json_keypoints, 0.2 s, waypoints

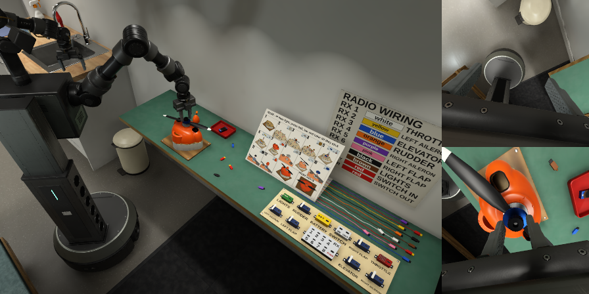R 95 -697 174, -1 0 -100, 46 -89 0, 36. L 484 -41 289, 0 0 -100, 0 -100 0, 110. Base. Camera -1130 -772 1113, 72 -7 -69, -9 -100 0
{"right": {"points": [95.3, -697.3, 294.0, 81.6, -672.4, 174.1, 107.6, -722.0, 174.0]}, "left": {"points": [483.9, -41.1, 409.2, 483.8, -106.0, 289.1, 483.8, 24.0, 289.3]}, "base": [0.0, 0.0, 0.000]}

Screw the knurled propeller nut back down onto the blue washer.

{"right": {"points": [95.3, -697.3, 293.8, 72.0, -681.1, 173.8, 117.4, -713.9, 173.7]}, "left": {"points": [483.7, -40.9, 409.2, 483.8, -105.8, 289.1, 483.8, 24.2, 289.2]}}
